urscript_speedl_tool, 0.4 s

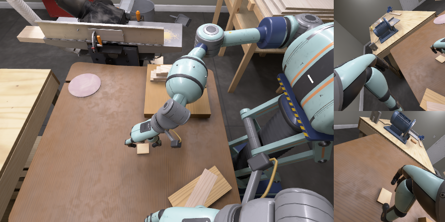R -67 613 256, 1 100 -1, -100 1 -3, 36, tips 15 12 112, 15 82 113, 7 44 74, -10 40 66. L 32 397 10, 1 100 0, 100 -1 1, 96, tips 15 12 123, 21 -106 124, 4 -106 125, -13 -107 122. Camera 659, 2 83 56, 100 -2 0

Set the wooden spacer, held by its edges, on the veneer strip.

speedl(in_tool([-0.016, 0.025, 0.017, -0.01, -0.04, -0.07]), a=5) # right
rq_move(159) # right
set_thumb([0.000, 0.000, 0.000]) # right
set_index([0.000, 0.000, 0.000]) # right
set_middle([0.000, 0.000, 0.000]) # right
set_ring([0.000, 0.000, 0.000]) # right
speedl(in_tool([0.000, 0.000, 0.000, 0.00, 0.00, 0.00]), a=5) # left
rq_move(0) # left
set_thumb([0.000, 0.000, 0.000]) # left
set_index([0.000, 0.000, 0.000]) # left
set_middle([0.000, 0.000, 0.000]) # left
set_ring([0.000, 0.000, 0.000]) # left
